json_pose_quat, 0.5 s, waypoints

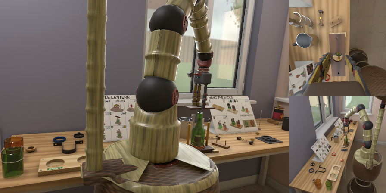R 428 -432 275, 1 1 -100, -100 -5 -1, 53. Base. Camera -538 235 486, 93 -32 -16, -32 -95 6
{"arm": {"position": [0.428, -0.432, 0.275], "rotation": [0.005, -0.726, 0.688, 0.000], "gripper": 0.053}, "base": [0.000, 0.000, 0.000]}

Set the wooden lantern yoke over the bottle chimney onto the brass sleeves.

{"arm": {"position": [0.423, -0.438, 0.260], "rotation": [0.002, -0.723, 0.691, -0.003], "gripper": 0.043}}
